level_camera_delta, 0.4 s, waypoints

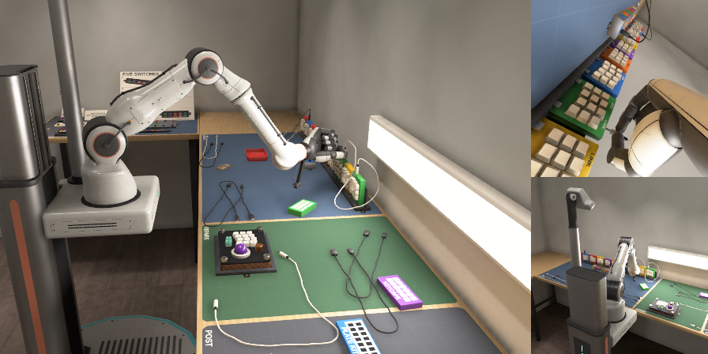R 307 523 1690, 99 7 12, -12 -5 99, 0, tips 26 54 155, 27 76 157, 9 64 89, -14 62 79, -32 60 72. Base. Camera 659, 0 35 94, 100 -1 0

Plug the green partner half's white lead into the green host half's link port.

R500503499500500500501t503527482i505475482m500500500r500499500l501500501 B500500500
